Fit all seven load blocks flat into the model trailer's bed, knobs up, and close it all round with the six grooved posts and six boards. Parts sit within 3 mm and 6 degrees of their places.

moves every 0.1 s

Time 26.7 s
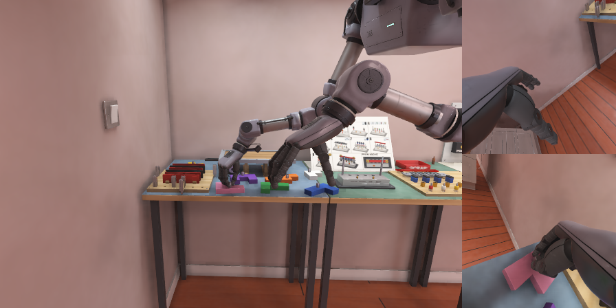C515 R502595513500600500416500446006t515534624i521555626m505554625r489540562l473538556e594518512 L540545381501600491600498491096t515512623i526395624m505394625r484394622l460398603e641519386

R499500500i499491497r500500497l500500498
Rt502515495l500500498
R499500500r500501497l500501498
hold
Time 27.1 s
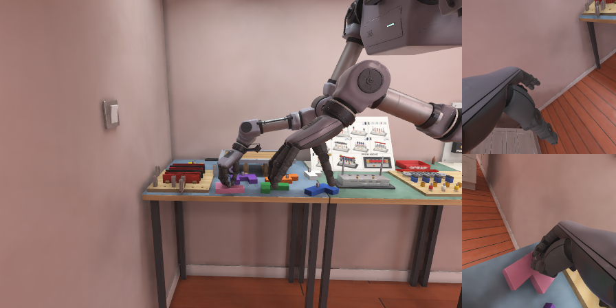C515 R501595513500600500416500446006t515534624i521555626m505554625r488541558l473538554e594518512 L540545381501600491600498491096t515512623i526395624m505394625r484394622l460398603e641519386

Rr500501498l500501498
R500499500
R500494500r500501498l500501498
R500487500
R499479500
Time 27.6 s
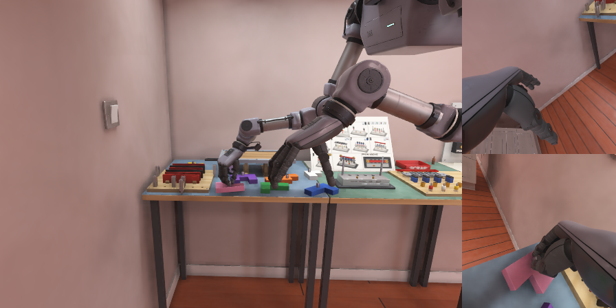C515 R501592513500600500416500446006t515534624i521555626m505554625r488542556l472540551e595519512 L540545381501600491600498491096t515512623i526395624m505394625r484394622l460398603e641519386

R500472500
R500466500t502517494i499489495r500501500l500501500
R500465500t503519493i499488495m500492496
R499472500t503521492i499487494
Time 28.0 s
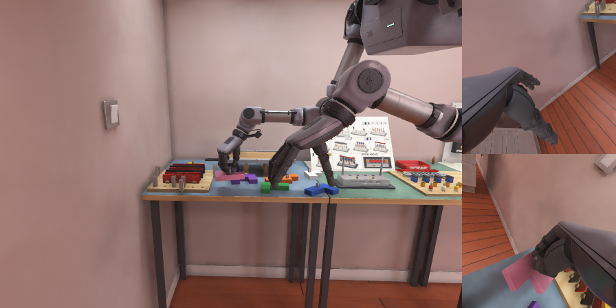C515 R501579513500600500416500446005t515534624i521555626m505554625r488543556l472540551e598520511 L540545381501600491600498491096t515512623i526395624m505394625r484394622l460398603e641519386

R500482500
R500491500
hold
hold
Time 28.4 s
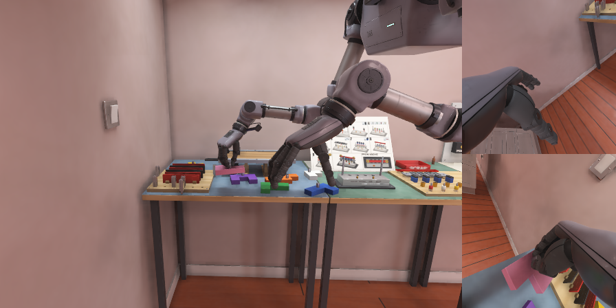C515 R501574513500600500416500446005t515535624i521555625m505554625r488543556l472541551e599520511 L540545381501600491600498491096t515512623i526395624m505394625r484394622l460398603e641519386

R502493503500499500500
R506488507500496500500
R514488516500491501500
R523490525500486501500
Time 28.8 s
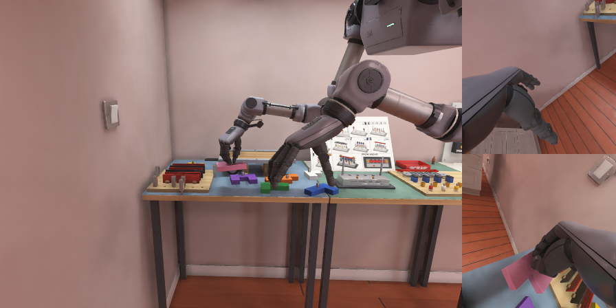C515 R504570516499600500420500440005t515535624i521555625m505554625r488543556l472541551e601520516 L540545381501600491600498491096t515512623i526395624m505394625r484394622l460398603e641519386

R531493533501482500500
R534496538501479501500
R536498540500478501500
R537499541500478500500
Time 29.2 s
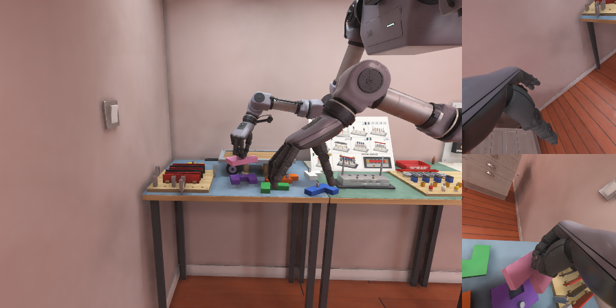C515 R518568531498600501440500420005t515535624i521555625m505554625r488543556l472541551e610518536 L540545381501600491600498491096t515512623i526395624m505394625r484394622l460398603e641519386

R537499540500478500500
R536499540499477501500
R537499540499477501500
R537498541500478501500
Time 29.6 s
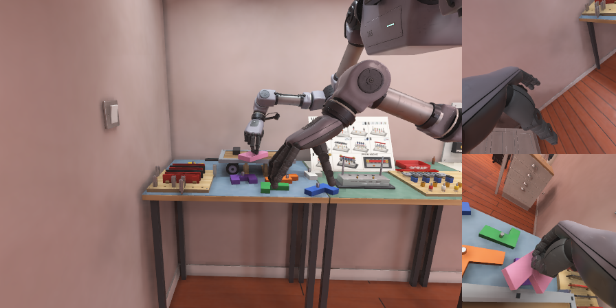C515 R534568547496600500469499405005t515535624i521555625m505554625r488543556l472541551e618508557 L540545381501600491600498491096t515512623i526395624m505394625r484394622l460398603e641519386

R537498541500478501500
R536499541500478500500
R536499540499478500500
R536498539499478501500t503519493i499485494
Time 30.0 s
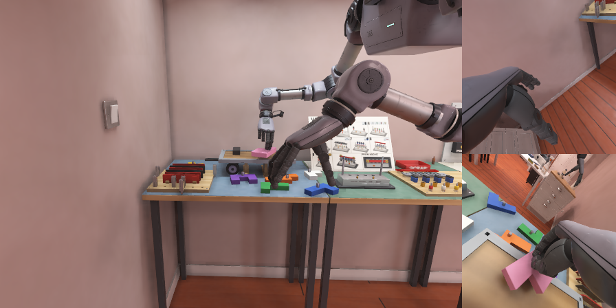C515 R549567564494600499502499400005t515535624i521555625m505554625r488543556l472541551e623497570 L540545381501600491600498491096t515512623i526395624m505394625r484394622l460398603e641519386

R537499540500478501500
R535499540500479500500
R531499535500481500500
R527498529500483500500
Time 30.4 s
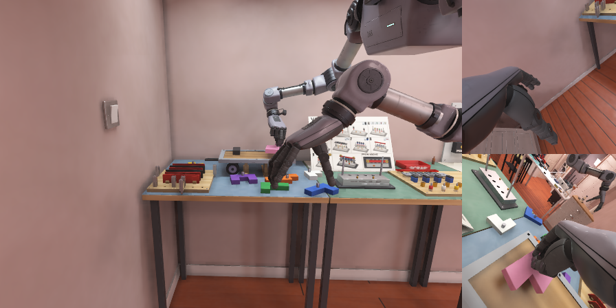C515 R564567580494600496532499405005t515535624i521555626m505554625r488543556l472541551e625489577 L540545381501600491600498491096t515512623i526395624m505394625r484394622l460398603e641519386

R520499521500488500500
R513500514500492500500
R506500507500496500500
hold
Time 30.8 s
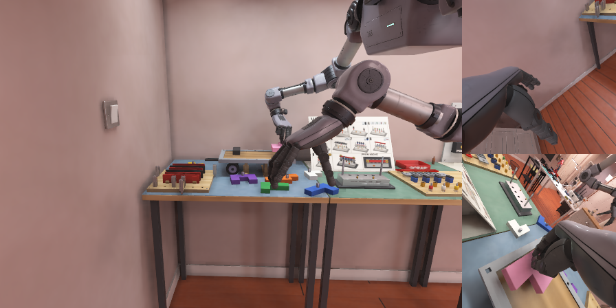C515 R570566587494600495544498410005t515535624i521555626m505554625r488543556l472541551e625487579 L540545381501600491600498491096t515512623i526395624m505394625r484394622l460398603e641519386

R500499501
hold
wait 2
R499500500499500500500
R499500500498500500500
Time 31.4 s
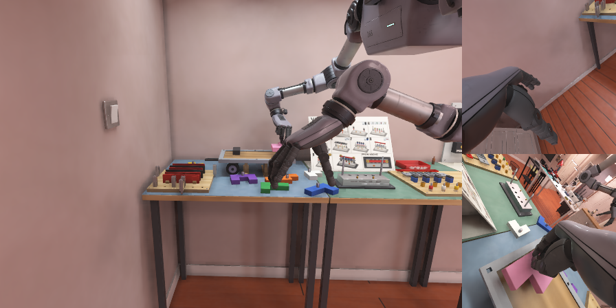C515 R570566587494600494544497410005t515535624i521555626m505554625r488543556l472541551e625487579 L540545381501600490600498491096t515512623i526395624m505394625r484394622l460398603e641519386

R500501500497500500500
R500502500
R500503500499500500500
R500505500
